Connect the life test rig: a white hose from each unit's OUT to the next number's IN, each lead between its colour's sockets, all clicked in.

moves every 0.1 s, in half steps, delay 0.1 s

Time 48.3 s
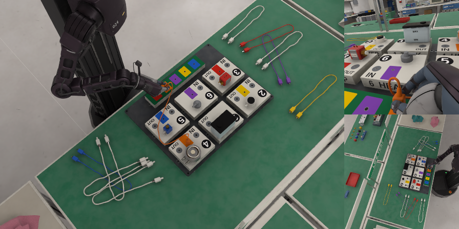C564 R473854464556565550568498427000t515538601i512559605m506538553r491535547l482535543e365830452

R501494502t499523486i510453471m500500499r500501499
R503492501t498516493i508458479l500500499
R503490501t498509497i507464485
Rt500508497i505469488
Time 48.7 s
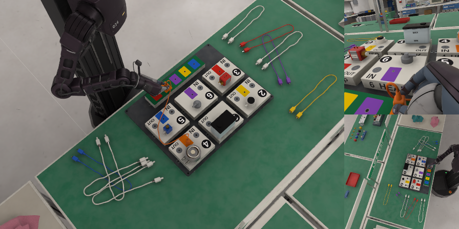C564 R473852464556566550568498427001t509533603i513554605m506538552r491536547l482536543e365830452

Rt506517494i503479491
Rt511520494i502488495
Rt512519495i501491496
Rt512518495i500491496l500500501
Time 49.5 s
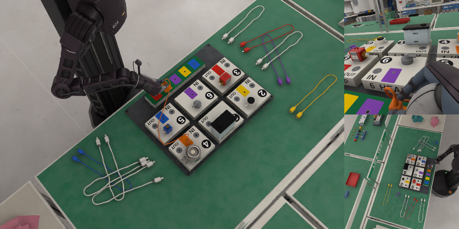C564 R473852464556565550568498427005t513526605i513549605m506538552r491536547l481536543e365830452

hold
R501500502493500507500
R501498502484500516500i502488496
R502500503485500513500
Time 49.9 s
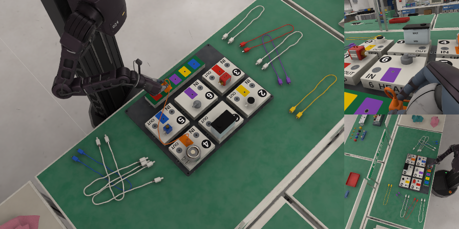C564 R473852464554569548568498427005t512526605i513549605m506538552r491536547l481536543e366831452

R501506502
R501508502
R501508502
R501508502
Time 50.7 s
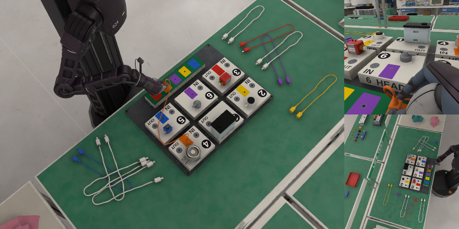C564 R473854464551573544568497427005t514526605i513550605m506538552r491536547l481536543e368832453

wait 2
R501508502t501520493i503483493m500500501
R501512502t501521492i503481492
R501518502t501521492
R501520502i502480491
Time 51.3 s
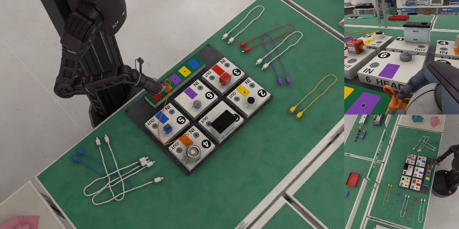C564 R473854464551574544568497427004t514527605i515550605m506538553r491536547l481536543e368832453

R503522501i498480490
R503526501
R501524502
R499518503i504481491m500500499
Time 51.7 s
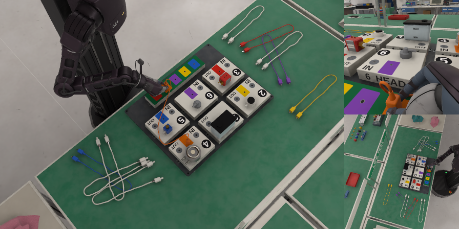C564 R473857464552573544568496427004t516527604i513549605m506538553r491536547l481536543e367832454

R499518503
hold
Rt496519493
hold
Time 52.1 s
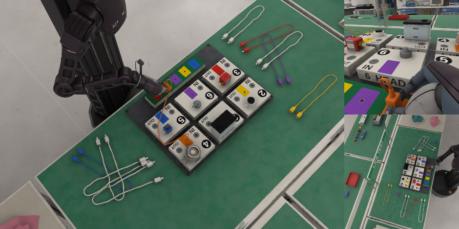C564 R473857464552573544568496427003t518528604i513550605m506538552r491536547l481536543e367832454

R497514502
R494514499t494519493i504480492
R494516499
R496520501
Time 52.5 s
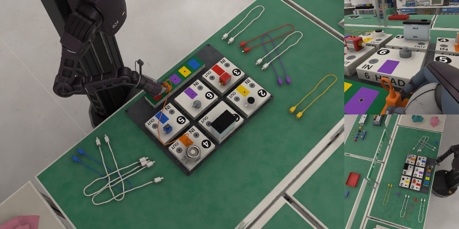C564 R472857464552573544568496427003t518528604i513550605m506538552r491536547l481536543e366832454

hold
R499518503t493518493i504478491
hold
Rt498519492i504479491
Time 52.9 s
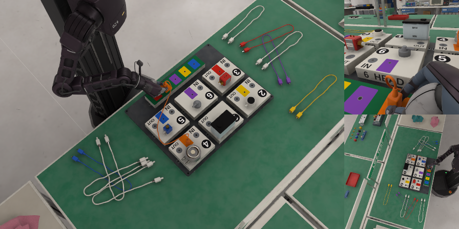C564 R472858463552573544568496427003t518529604i513551605m506538552r491536547l481536543e366831454

hold
R501512502t498512496i501487496
R501504502t499502500i501498500
R501498502t499498500i501502500
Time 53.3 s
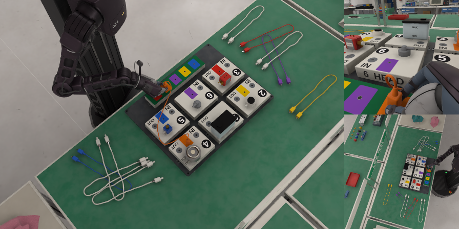C564 R472858463552573544568496427003t519529604i513551605m506538552r491536547l481536543e366831454

Rt499496500i501503500
R503490501
R506468501e505492489
R506456501t498498500m500499502r500500501l500500501e507492486
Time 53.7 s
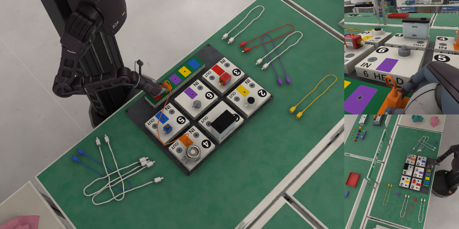C564 R472857463551574544568497427008t518526604i514555606m506538552r491536547l481536543e366831454

R503472501t497498501i499500500m500499506r500498505l501498504e503496491
Rt496498501m500498506r500499504l501499503e501500497
Rt497499500i499501500m499499506r500498504l501498504
Rt498500500m499500502r500499504l500500502
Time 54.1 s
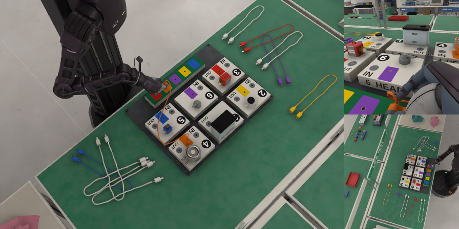C564 R472851463551574544568497427010t515523605i513555606m506536557r491534550l482534546e367831452

Rt498506500i500494500m499501504r500499505l501499504
R502500503t499505500i500494500m500501503
R501498504t499506500i500493500
Rt500504499i501495499
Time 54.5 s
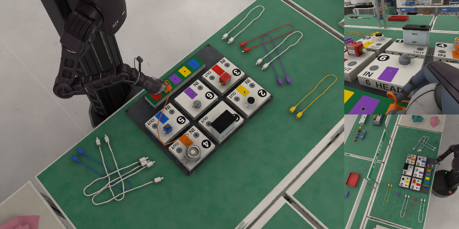C564 R472851463551574544568497427003t513527605i513551606m505536562r491533556l482533550e367831452

Rt502517494i503482493m500500499r500501498l500500499
Rt501504499i501495499m500500501r500500499l500500499
Rt501513495i502487495m500500498r500500498l500500498
R502502503t503522490i505478489m500500497r500500497l500500498
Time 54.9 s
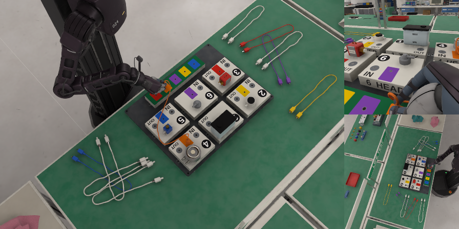C564 R472850464551574544568497427000t513531604i514546605m505536562r492534555l482533549e367831452

R503506505m500500497
R502508503t502519492i504481491m500500497l501500498
R501514504t502516493i503484492m500500497r500500498l501501498
R501520502t502514495i503486494r500500498
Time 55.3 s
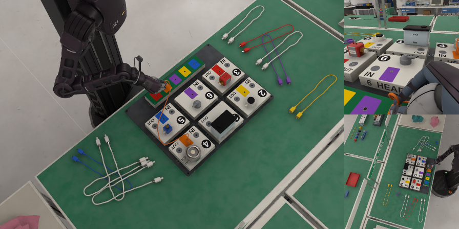C564 R472851464551574544568497427000t513532603i514545605m505537559r492534552l482533547e367831453

R501522502t501511496i502489495m500500497r500500498l500500498
Ri501490496r500500498l500500498
Rt501510497i502492497m500500498r500500498
Rt501511497i501491497m500500498r500501498l500501498
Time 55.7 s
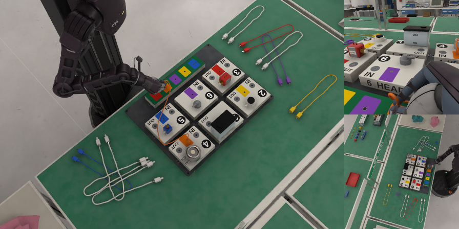C564 R472851464552573544568496427000t513531604i514544604m505537555r492534549l482534545e367831453

Rt501513496i502490496
Ri501490496m500501498
R502518503t500511496i500492497r500501499l500501499
R505516504t499509497i499495498
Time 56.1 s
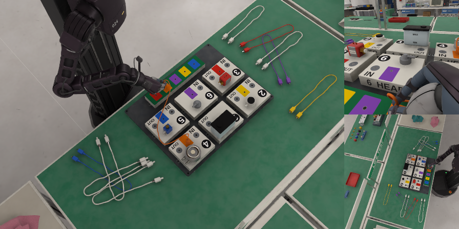C564 R472851464552573544568496427000t514530604i516543604m505537553r492535548l482534543e367831453

R507516503t499508498i499496499r500501499
R506516501t500507498i500497499m500500501r500501500l500500501
R506514501m500500502r500500501
Rt500507498i500499499l501499502
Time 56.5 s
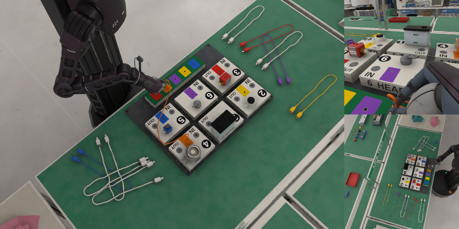C564 R473851464552573544568496427000t513529605i514542604m505538553r492536547l482535543e368831453

R504516502t500506498i500499500m500499502r500499502
R502518503i500500501m500499502r500499502l501499502
R502520503t500510497i501496499
R502522503t500514496i501492497m500501500r499501500l500500499
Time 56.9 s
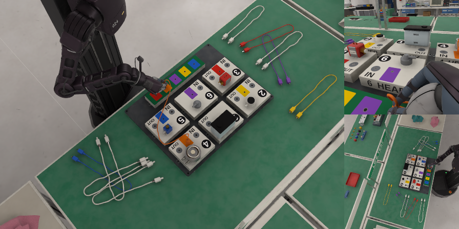C564 R473851464552573544568496427000t514529605i514543604m505537555r492535549l482534545e368831453

R501520502t500511497i501493497m500501498r499501498
Rt499507498i500495498
Rt499506498i500497499m500500499
Rt499504499i500498500m500499501r500500501l500500501
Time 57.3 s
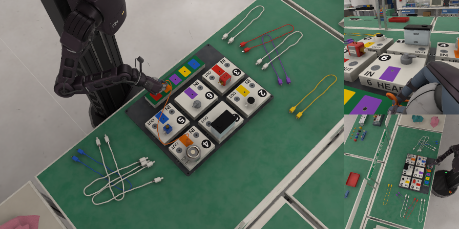C564 R473852464552573544568496427000t514530605i515544605m505538554r491535548l482534544e368831454

Ri499499500m500499503r500499502l500500502
R499518503t498503499i499500500l500500501
R498512504t498500499i499503500m500500503r500499502l501499502
R495506503t498495500i498509501m500500504r500499504l501499503
Rt499492500i498512500m500500505r500500503l500500503
R497506502i498511500m500500504r500500503l500500503
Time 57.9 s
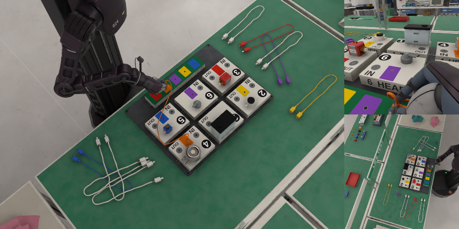C564 R473852464551573544568496427000t513529604i514547605m505537558r491534551l482533546e367831454

Rt500495500i499509500
R502498503i499504500r500500502
R503494501i500501500
R501490497502500499500i500499500l500500501
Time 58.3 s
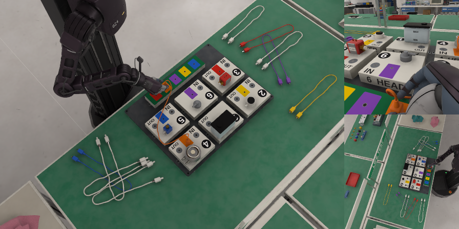C564 R472853464551574544568497427013t513522604i512559605m505537562r491534555l482533549e367831454

R493490490504500495500
R485490481508500490500i500499500
R481488472511496488500
R488482465511490488500
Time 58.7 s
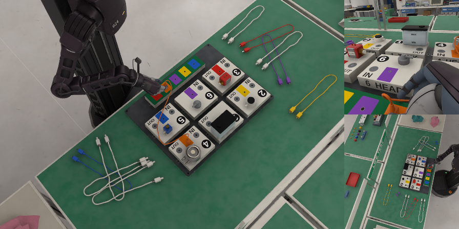C564 R471850462553571547568497427013t513521604i513558605m505537562r491534555l482533550e364829451

R505472453511486488500
R522462447510482491500
R538452438507476496500
R545448438502476499500
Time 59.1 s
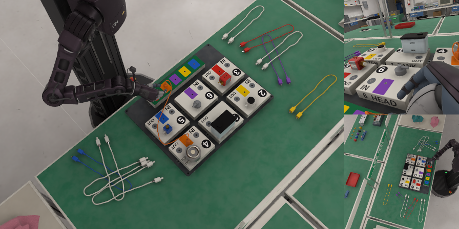C564 R472843452553561559576497435013t513521604i513558605m505537562r491534555l482533550e366814427

R528450459500486500500e537430419
R508458487e511458463
R501474504
R501492504
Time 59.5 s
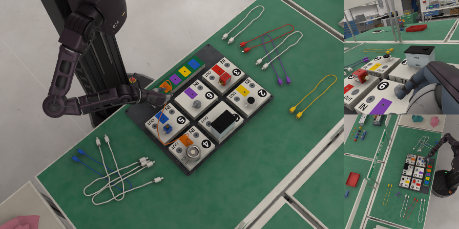C564 R477833444547561564582497442013t513521604i513558605m505537562r491534555l482533550e371804416

hold
hold
B501501500
B506504500
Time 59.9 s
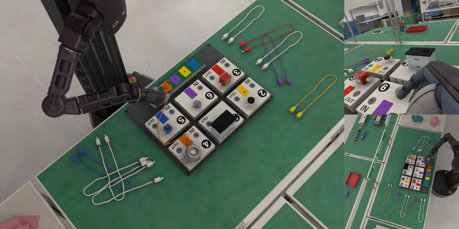C564 R477833444547561564582497442013t513521604i513558605m505537562r491534555l482533550e371804416

B515511500
B525519500
B534526500
B541532500
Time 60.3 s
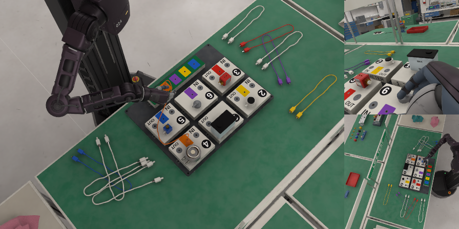C564 R483833446548560564582497442013t513521604i513558605m505537562r491534555l482533550e378804417

B547536500
B550538499
B551539499
B551539500
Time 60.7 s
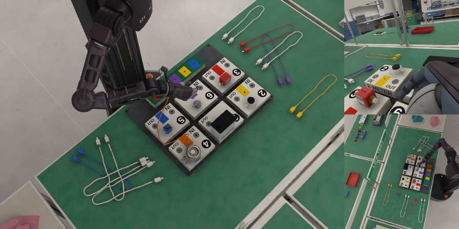C564 R511833451547561564581497442013t513521604i513558605m505537562r491534555l482533550e409804423

B548537500
B544534500
B538529500
B531523500
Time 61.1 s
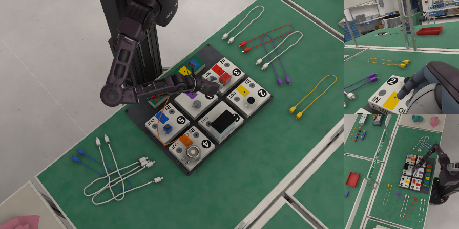C564 R534833455547561564581497442013t513521604i513558605m505537562r491534555l482533550e428804426

B521516500
B511509500
hold
hold
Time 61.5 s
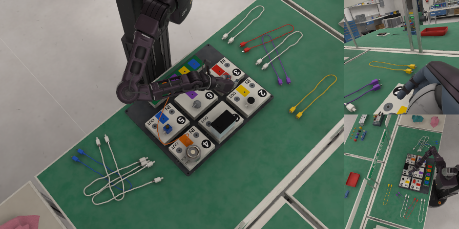C564 R546833457547561564581497442013t513521604i513558605m505537562r491534555l482533550e440804428

hold
hold
hold
hold
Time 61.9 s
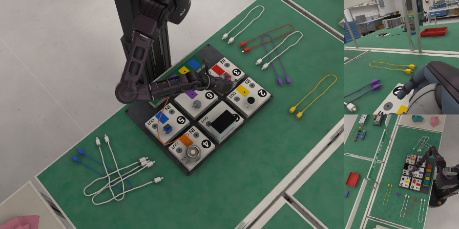C564 R545833457547561564581497442013t513521604i513558605m505537562r491534555l482533550e440804428

hold
hold
R501498494498502501500
R500496483495504503500
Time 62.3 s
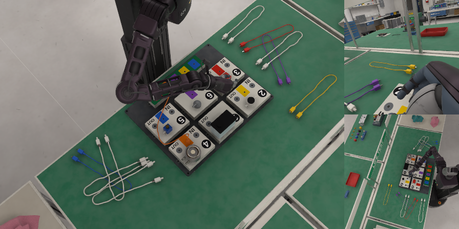C564 R546833456548561563581497442013t513521604i513558605m505537562r491534555l482533550e440804428

R498498443484512508500
R493498404475522512500
R484494383471526515500
R476488381472528519500
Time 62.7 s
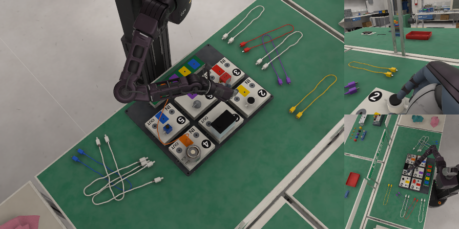C564 R544833438550573547573493432013t513521604i513558605m505537562r491534555l482533550e438797425

R468488384473528521500
R458494388476526521500
R448498390477526523500
R441498395478526522500
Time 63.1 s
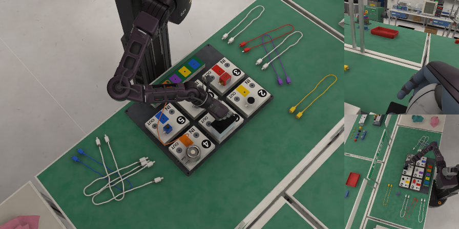C564 R535831412544587522560490421013t513521604i513557605m505537562r491534555l482533550e435784422

R434498402480526523500
R426498408483526526500
R419500412485526527500
R410500416486528526500
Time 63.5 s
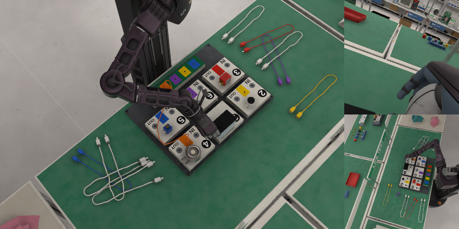C564 R520831390531595504546488412013t513521604i513557605m505537562r491534555l482533550e430780423

R405500424488526525500
R400500430489526527500e476512521
R395500438490526528500e475504520
R392500443493526529500e477516523
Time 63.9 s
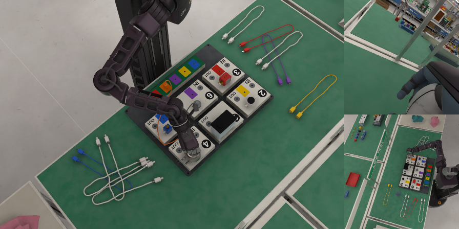C564 R501831376515599493533488406013t513521604i513557605m505537562r491534555l482533550e426783427

R387502451495526528500e479526526
R384502457496526527500e479520526
R381502467497526528500
R378502473498526530500
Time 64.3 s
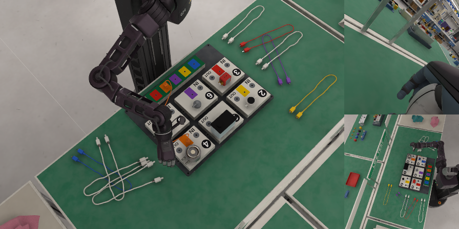C564 R477831365494599488517490402013t513521604i513557605m505537562r491534555l482533550e421787432

R377502482500526529500
R376502487502526528500e479496519
R376502495503526527500e479494519
R376502502505526525500e478496522
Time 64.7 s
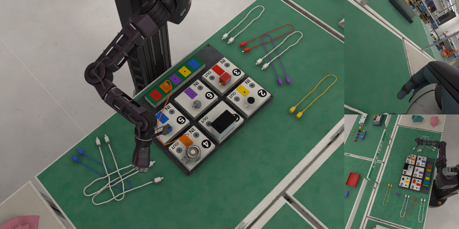C564 R450831360473596492500492400013t513521604i513557605m505537562r491534555l482533550e416787437

R376500509505528525500e484512523
R376500516508528526500e487516523
R379502524510526525500e486506522
R383506531510526525500e485498520
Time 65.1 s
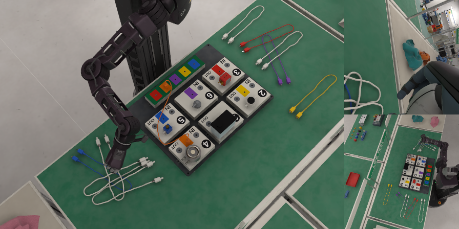C564 R420831363454588505480495402013t513521604i513557605m505537562r491534555l482533550e411788443

R386522536510526522500e486500519
R391540539510526522500e493516519
R399554544512526521500e501530519
R406562547512524518500
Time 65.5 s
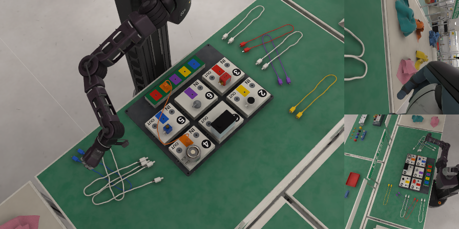C564 R395839371443579522462498408013t513521604i513557605m505537562r491534555l482533550e409791447

R409566551511524517500
R420564549510522515500
R453570534507514510500
R485572513
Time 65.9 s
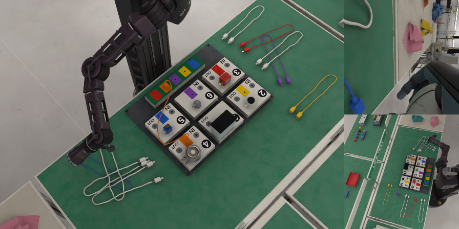C564 R378854381440571536448500414013t513521604i513557605m505537562r491534555l482533550e411797448

R503546501
R504514499
hold
R502498503
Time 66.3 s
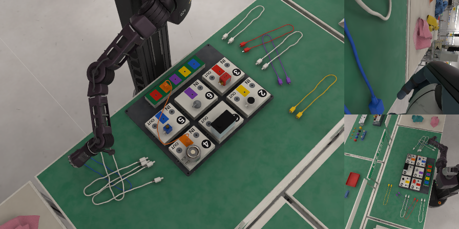C564 R378860380440571536448500414013t513521604i513557605m505537562r491534555l482533550e414800447

hold
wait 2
R503496501
hold
hold
